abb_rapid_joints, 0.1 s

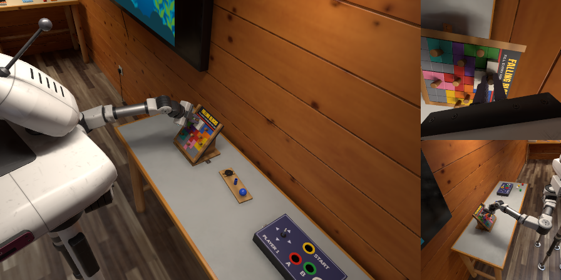R joints -75 90 83 109 108 50 41, 847 123 176, 75 -19 -64, 67 22 71, 12. Torso joints 570. Base. Camera 38 -605 1006, 59 46 -66, 66 -74 8
MoveAbsJ [-75.2,90.2,82.9,109.5,107.7,49.9,41.2], vmax, fine, tool0;
g_MoveTo 12.3;
Set_torso [570.1];
Set_base [0.0,0.0,0.0];

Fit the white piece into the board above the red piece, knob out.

MoveAbsJ [-74.5,89.9,83.3,108.7,108.2,49.6,41.2], vmax, fine, tool0;
g_MoveTo 0.3;
Set_base [0.0,0.1,0.0];
